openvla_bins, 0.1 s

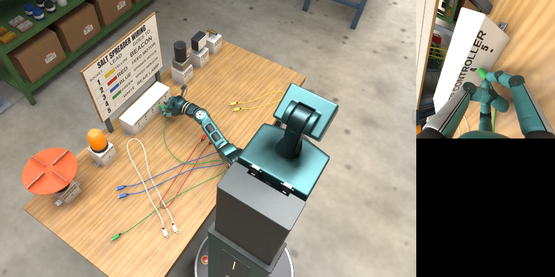R -208 -150 1646, -63 -1 78, 51 74 43, 17, tips 0 29 105, 9 5 150, -10 6 151. Base. Camera 1320, 0 -56 -83

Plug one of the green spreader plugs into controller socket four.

130 130 128 128 128 128 4 128 128 128 128 128 128 128 128 128 128 128 128
